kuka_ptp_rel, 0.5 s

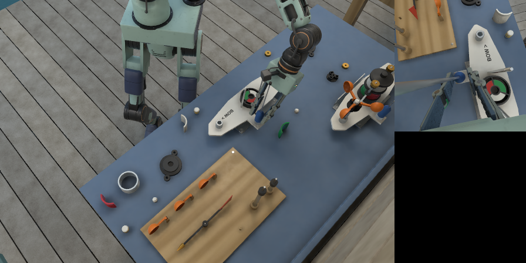R joints -92 47 -41 90 6 55 93, 352 428 103, 33 -25 -91, -58 -81 1, 36. Torso joints 378. Base. Camera 926 316 1004, -46 -8 -88, -17 99 0

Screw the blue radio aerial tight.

PTP_REL {A1 12.34, A2 -17.60, A3 16.11, A4 23.53, A5 -13.86, A6 -33.77, A7 -45.37}
